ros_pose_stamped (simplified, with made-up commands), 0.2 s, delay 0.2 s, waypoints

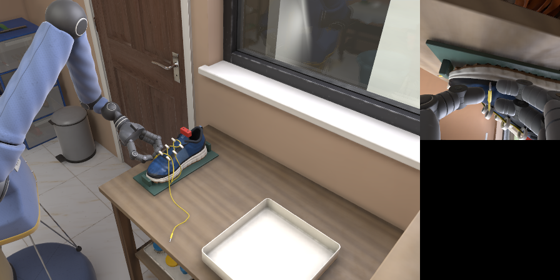R 633 -138 61, 40 -77 -50, 86 50 -9, 14, tips 0 -19 159, 15 18 160, -15 18 160. Base. Camera 374 -1256 961, 33 74 -59, 91 -42 -2
pose: {position: {x: 0.6334, y: -0.1383, z: 0.0605}, orientation: {x: 0.414, y: 0.761, z: -0.281, w: 0.413}}
gripper: {position: 0.0144}
thumb: {thumb_x: 0.0000, thumb_y: -0.0189, thumb_z: 0.1588}
index: {index_x: 0.0152, index_y: 0.0181, index_z: 0.1602}
middle: {middle_x: -0.0152, middle_y: 0.0179, middle_z: 0.1599}
base: {forward: 0.0000, left: 0.0000, turn_left: 0.000}

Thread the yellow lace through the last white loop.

pose: {position: {x: 0.6360, y: -0.1414, z: 0.0586}, orientation: {x: 0.414, y: 0.761, z: -0.282, w: 0.412}}
thumb: {thumb_x: 0.0000, thumb_y: -0.0188, thumb_z: 0.1588}
index: {index_x: 0.0152, index_y: 0.0180, index_z: 0.1603}
middle: {middle_x: -0.0152, middle_y: 0.0177, middle_z: 0.1599}
